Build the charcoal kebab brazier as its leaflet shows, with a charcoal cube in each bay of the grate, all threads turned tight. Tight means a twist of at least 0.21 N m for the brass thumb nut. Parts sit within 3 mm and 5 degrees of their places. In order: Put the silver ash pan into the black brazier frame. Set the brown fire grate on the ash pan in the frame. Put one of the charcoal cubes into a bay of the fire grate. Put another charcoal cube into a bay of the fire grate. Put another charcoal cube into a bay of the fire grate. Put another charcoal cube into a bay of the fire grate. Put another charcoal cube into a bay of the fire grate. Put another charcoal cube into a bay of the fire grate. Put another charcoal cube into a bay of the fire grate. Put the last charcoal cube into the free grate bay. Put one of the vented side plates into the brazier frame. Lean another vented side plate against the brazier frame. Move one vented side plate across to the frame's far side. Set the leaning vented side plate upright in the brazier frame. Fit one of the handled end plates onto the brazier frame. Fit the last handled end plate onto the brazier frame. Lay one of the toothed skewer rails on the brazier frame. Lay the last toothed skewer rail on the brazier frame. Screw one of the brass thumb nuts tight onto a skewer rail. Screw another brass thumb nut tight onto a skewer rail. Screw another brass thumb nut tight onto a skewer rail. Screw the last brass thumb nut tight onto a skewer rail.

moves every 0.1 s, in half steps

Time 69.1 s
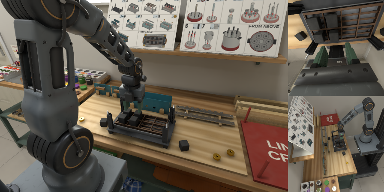C531 R485598394500600501596500474050e455495335

R599494454500476500500
R601494452500476498500
R601494454498476498500
R601494454498476498500
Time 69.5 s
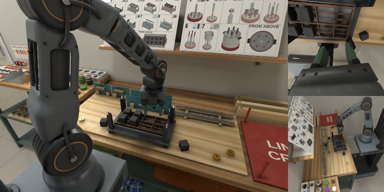C531 R509596383500600501600500493050e460496335

R601496454500476498500
R599500452500476498500
R595510454500478498500
R581528463500482498500
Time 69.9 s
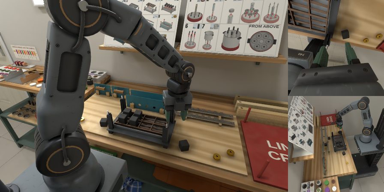C531 R530596373500600502600499510050e470498335

R560548473498486500500
R535568483498492500500
R515586493
R504584500
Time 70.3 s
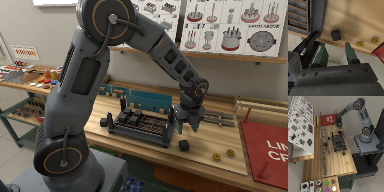C531 R538609369500600501599500516050e482504339

R500568500
R498542500
R498518500
hold
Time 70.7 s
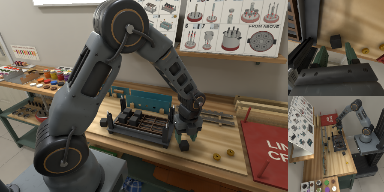C531 R538620369500600501599500516050e487508342

hold
R500512500
R500526502500498500500
R500538502
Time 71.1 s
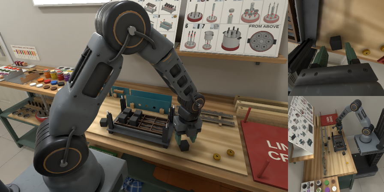C531 R538622369501600501599499517050e488509343

R500540500
R500534500
R500524500
R500512500
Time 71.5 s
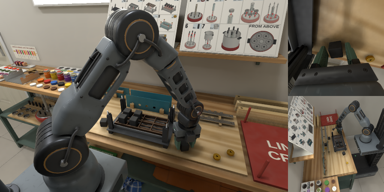C531 R538630369500600501599500517050e492512345

R500504500
hold
hold
R500500500500500500477
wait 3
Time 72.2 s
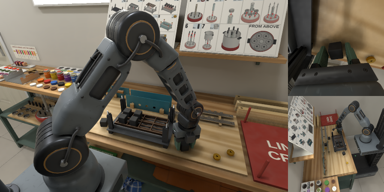C531 R538630369500600501599499517045e492513345

hold
hold
hold
hold
R500496500
